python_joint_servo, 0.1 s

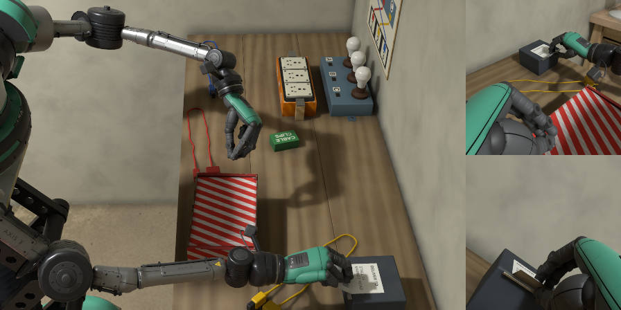R joints 43 15 -32 50 -61 -11 94, 762 -198 84, 71 2 -71, 71 3 71, 0, tips 15 45 122, 22 57 124, 5 56 125, -10 43 56, -22 42 51. L joints 63 44 -63 83 103 -52 5, 551 87 178, -30 -54 -79, -87 50 0, 0, tips 15 -41 124, 23 -50 125, 7 -50 125, -10 -41 61, -21 -40 55. Torso joints 321. Base. Camera 520 -1039 1155, 2 75 -66, 100 -3 0
right.servo_j([0.752, 0.267, -0.565, 0.869, -1.069, -0.197, 1.642])
right.gripper.move(0.000)
right.move_thumb(0.015, 0.045, 0.122)
right.move_index(0.022, 0.057, 0.124)
right.move_middle(0.005, 0.056, 0.125)
right.move_ring(-0.010, 0.043, 0.056)
right.move_little(-0.022, 0.042, 0.051)
left.servo_j([1.106, 0.772, -1.103, 1.454, 1.799, -0.913, 0.094])
left.gripper.move(0.000)
left.move_thumb(0.015, -0.041, 0.124)
left.move_index(0.023, -0.050, 0.125)
left.move_middle(0.007, -0.050, 0.125)
left.move_ring(-0.010, -0.041, 0.061)
left.move_little(-0.021, -0.040, 0.055)
torso.move(0.321)
base.move(0.000, 0.000, 0.000)

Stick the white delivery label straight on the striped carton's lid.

right.servo_j([0.749, 0.272, -0.570, 0.875, -1.056, -0.201, 1.636])
right.move_thumb(0.016, 0.057, 0.117)
right.move_index(0.022, 0.052, 0.122)
right.move_middle(0.005, 0.042, 0.118)
right.move_ring(-0.011, 0.043, 0.056)
left.servo_j([1.106, 0.773, -1.104, 1.457, 1.798, -0.912, 0.096])
left.move_thumb(0.015, -0.045, 0.123)
left.move_index(0.023, -0.048, 0.125)
left.move_middle(0.006, -0.048, 0.124)
left.move_ring(-0.010, -0.041, 0.062)
left.move_little(-0.021, -0.039, 0.056)
